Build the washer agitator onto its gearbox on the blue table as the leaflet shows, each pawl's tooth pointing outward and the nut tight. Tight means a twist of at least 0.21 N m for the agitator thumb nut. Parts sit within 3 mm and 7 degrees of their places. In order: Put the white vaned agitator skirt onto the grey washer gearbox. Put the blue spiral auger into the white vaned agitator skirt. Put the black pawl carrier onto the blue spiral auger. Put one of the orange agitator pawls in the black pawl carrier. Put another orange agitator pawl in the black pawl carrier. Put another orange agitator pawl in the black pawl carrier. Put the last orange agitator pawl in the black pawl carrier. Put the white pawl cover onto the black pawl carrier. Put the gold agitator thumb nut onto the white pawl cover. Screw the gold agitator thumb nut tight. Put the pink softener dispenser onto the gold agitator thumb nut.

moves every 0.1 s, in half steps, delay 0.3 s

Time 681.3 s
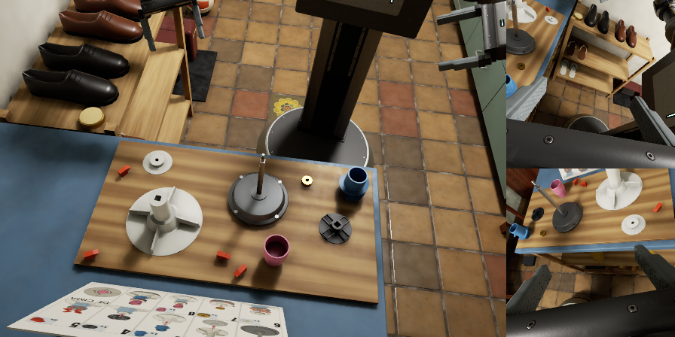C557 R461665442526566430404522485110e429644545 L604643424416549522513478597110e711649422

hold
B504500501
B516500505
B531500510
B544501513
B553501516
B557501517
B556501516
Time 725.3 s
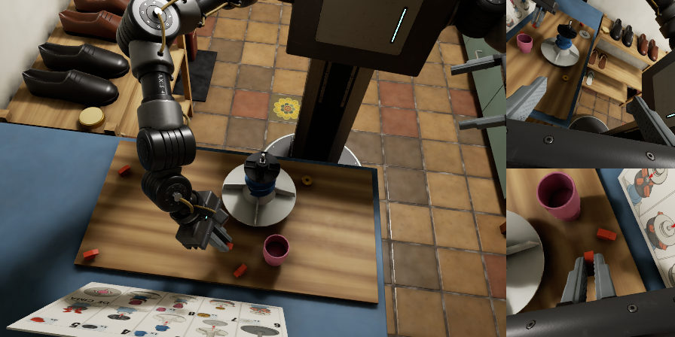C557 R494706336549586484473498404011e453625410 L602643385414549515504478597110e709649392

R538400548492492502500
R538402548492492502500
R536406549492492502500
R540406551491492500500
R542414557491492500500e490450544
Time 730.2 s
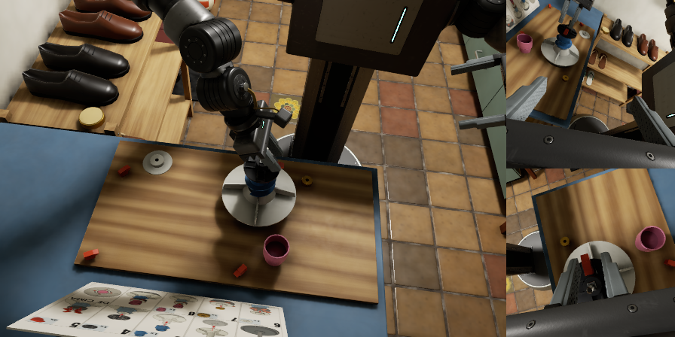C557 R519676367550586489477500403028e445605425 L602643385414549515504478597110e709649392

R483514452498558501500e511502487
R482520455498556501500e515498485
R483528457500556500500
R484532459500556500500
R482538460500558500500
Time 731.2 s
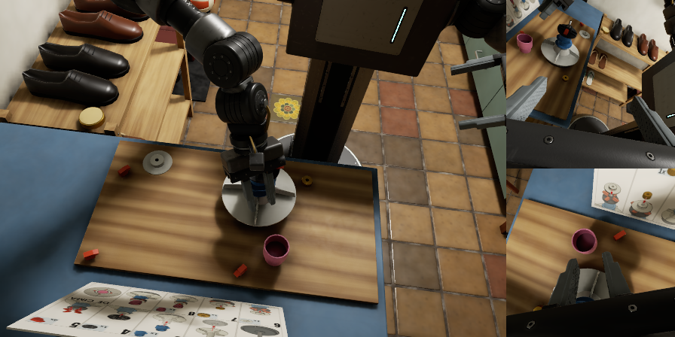C557 R510684342516586451405500470031e455607414 L602643385414549515504478597110e709649392

R482542464498558501500
R482544467500558500500
R483542468500556500500
R483542468501556502500
R484542470501556502500
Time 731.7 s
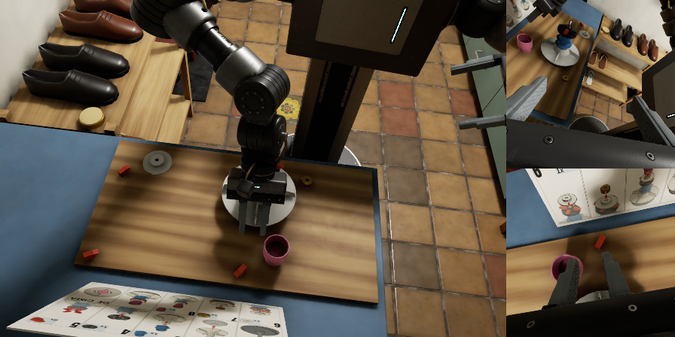C557 R505695333490586449402501519031e470612402 L602643385414549515504478597110e709649392

R485540472500554500500
R487542477498544501500
R489544483498534501500
R493542492500518500500
R498536496
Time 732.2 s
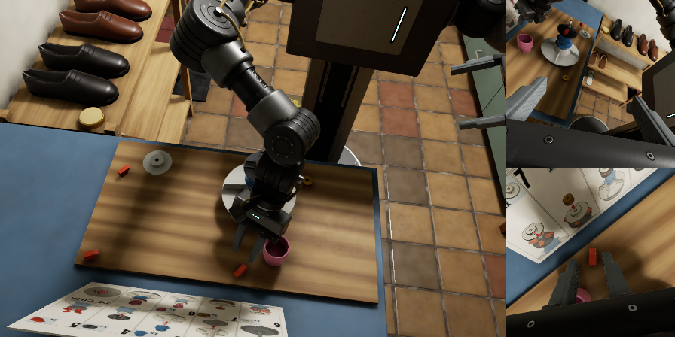C557 R501705325468586460422500563031e487623393 L603643385414549515504478597110e709649392

R500522500
hold
hold
hold
R500512500501502502500
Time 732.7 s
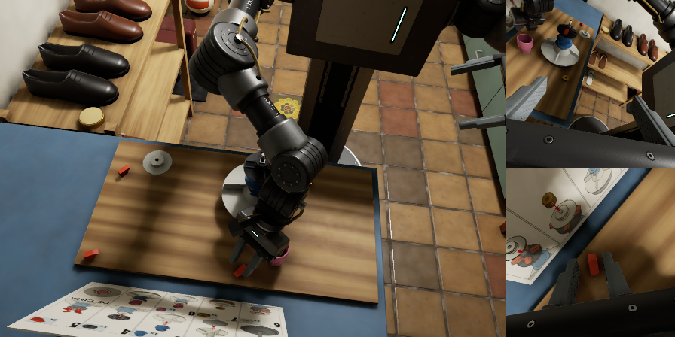C557 R500714324464586464430500571031e490629391 L602643385414549515504478597110e709649392

R500526500
R500534500
R500530500
R500518500
hold
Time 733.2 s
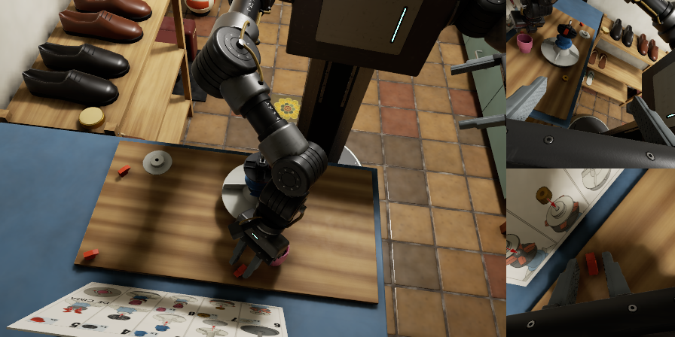C557 R500718324463586465430499572031e492632390 L603643385414549515504478597110e709649392

hold
R501500502500500500469
hold
hold
hold
hold
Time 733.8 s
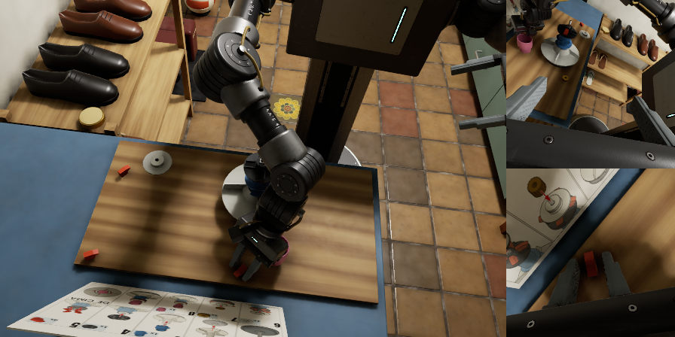C557 R500721324463586464430500572024e492633390 L602643385414549515504478597110e709649392

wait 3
R500484500
R500466500e498468505
R500450504499498498500
R503444510497494499500
R505438522498486496500
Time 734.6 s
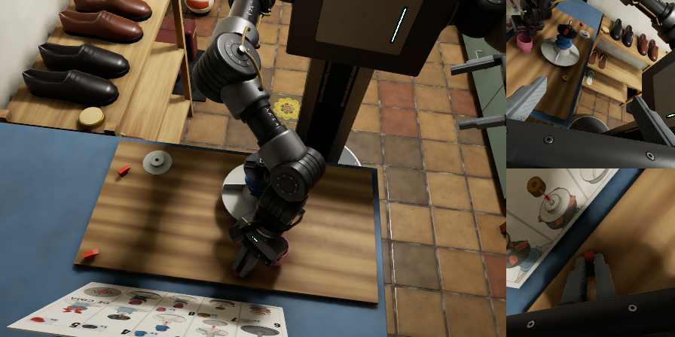C557 R500719324463586464430500572011e492631390 L602643385414549515504478597110e709649392

R509434536496478493500
R512420551497470490500
R515410560496464489500
R515404565496462489500
R517402568495460487500
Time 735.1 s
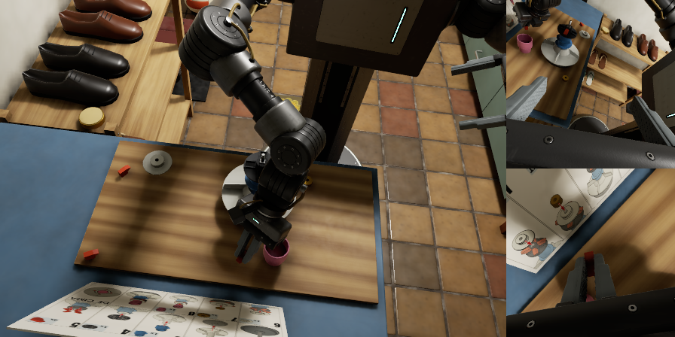C557 R502704329470586458422504563011e480617397 L603643385414549515504478597110e709649392

R518406570495460487500e419444577
R518412574495460487500
R520432582496460489500
R521458584496462489500
R517496568498472492500
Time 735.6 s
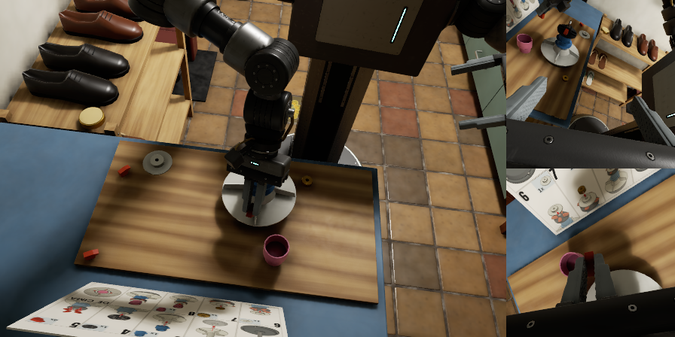C557 R506680346495585448407515533011e458602414 L602643385414549515504478597110e709649392

R510524543499484494500
R506538519
R503538505
R501524502
R500508500500498500500
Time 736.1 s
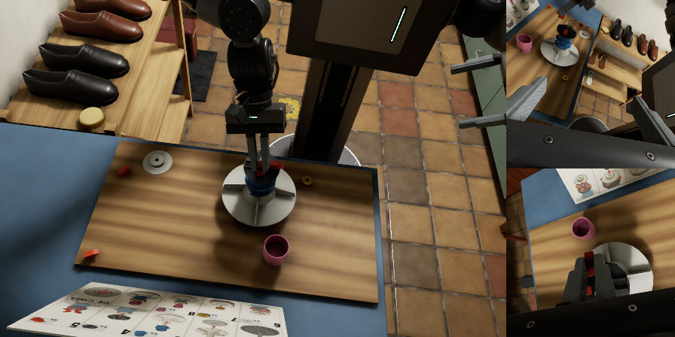C557 R510676362513583446403522510011e447605424 L602643385414549515504478597110e709649392

R498500501
hold
hold
R500504500500502500500
R501508502
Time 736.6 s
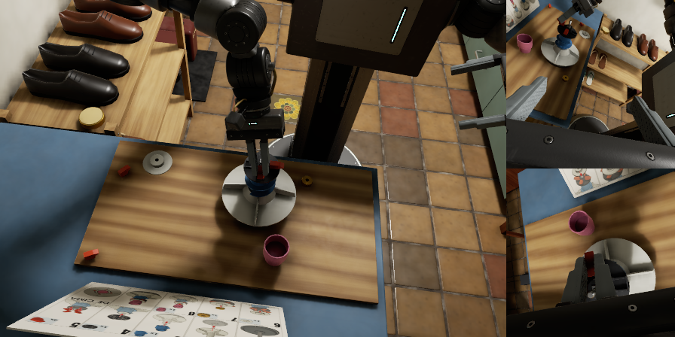C557 R510680362514583446403522509011e446607423 L602643385414549515504478597110e709649392

R499510503e504496498
R496508502501502502500e504496498
R493504504500510500500e508490498
R493502508500516500500e512490493
R497500506500512504500
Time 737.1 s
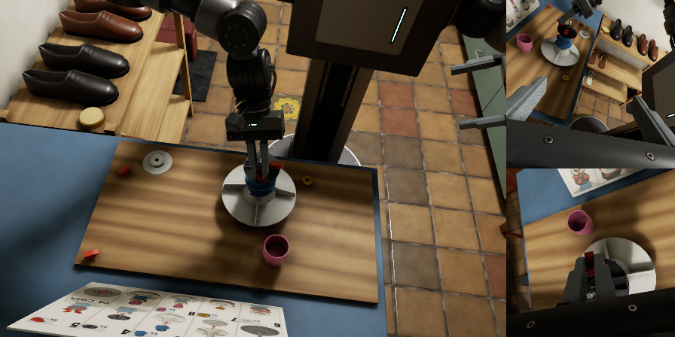C557 R510681362514583446403523510011e446607423 L602643385414549515504478597110e709649392

R499504503503504510500
R503506501504496520500
R504506500506492527500
R506506499505490527500
R505506497504490523500
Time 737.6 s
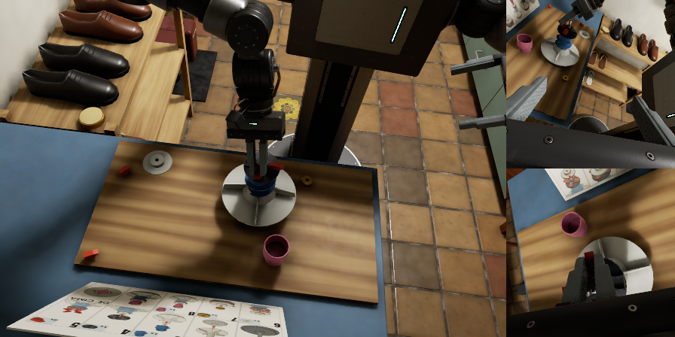C557 R509682363506584446403518518011e452603419 L602643385414549515504478597110e709649392

hold
R502502499500498504500
hold
hold
hold
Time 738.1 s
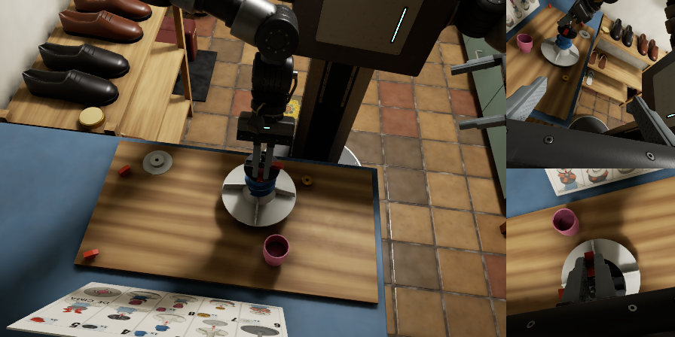C557 R510683363494586449401500511011e461600414 L603643385414549515504478597110e709649392

R500500500500500500510
hold
hold
hold
hold
hold
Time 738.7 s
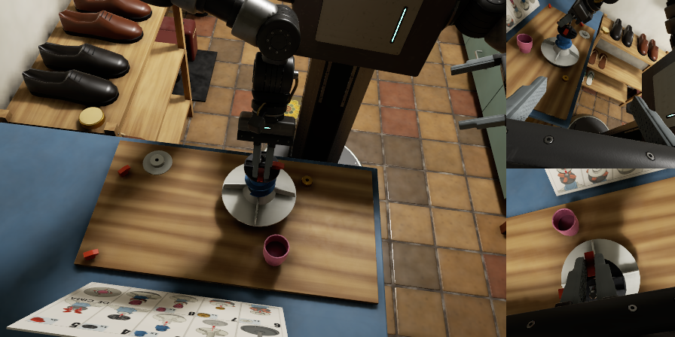C557 R510683363494586449401500511019e461600414 L602643385414549515504478597110e709649392

R500484500
R496468502
R487456505500502500500e497458531
R473452508500506500505e495446544
R450442514500512500500e477450558
R429434521502516499505e460464568
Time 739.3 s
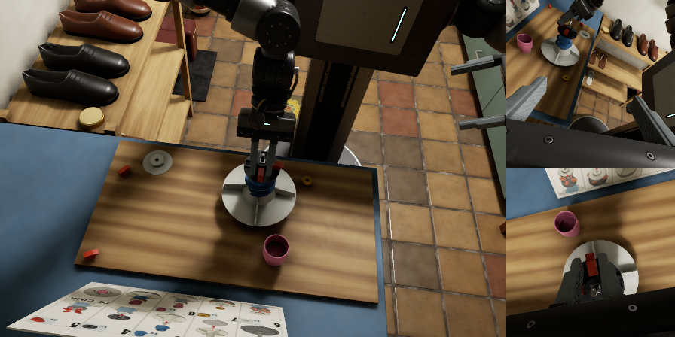C557 R509678363494586449401500512021e461596417 L602643385414549515504478597110e709649392

R413434525502518499500e450472575
R405442527502520499500e457466583
R397468529502522499500e456482577
R394494531502524499500e449508565
R397530529503522501500e443534542
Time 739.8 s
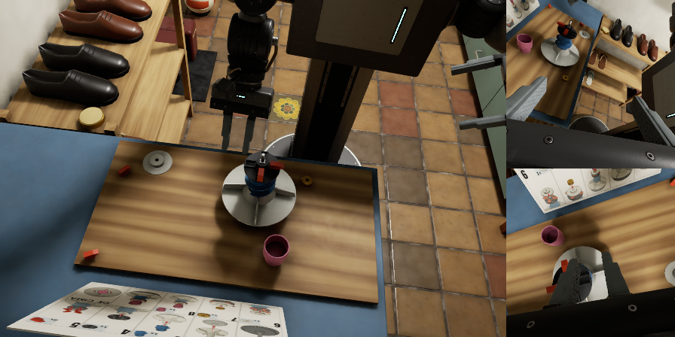C557 R492663368488586451403500525030e452586434 L602643385414549515504478597110e709649392

R401556527503520501500e446546530
R409572525503520501500e450554521
R411576526500520500500e452558524
R414576527500520500500
R415576528500520500500
